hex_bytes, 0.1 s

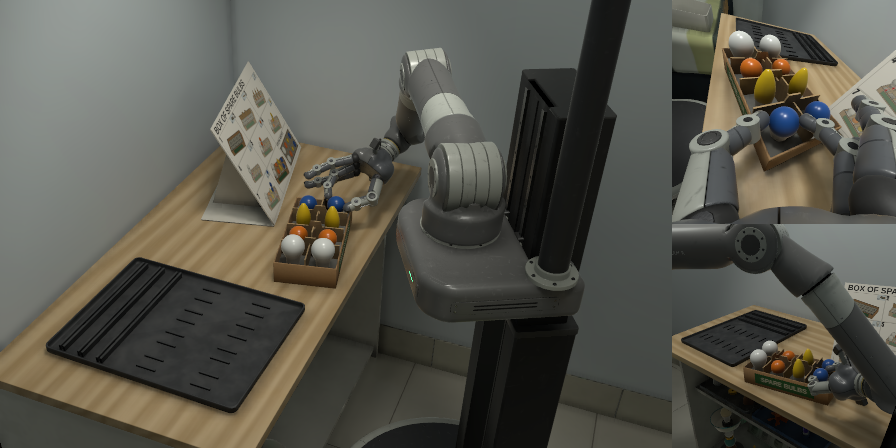R 39 1080 1714, -63 37 -68, -77 -21 60, 39, tips 0 -32 176, 30 95 176, 0 31 178, -30 108 170. Base. Camera 1160, 1 56 83, 100 -3 0

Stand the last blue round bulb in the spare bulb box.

800800800800800800B6C8007ED7FF800800800800817801800800800800800800
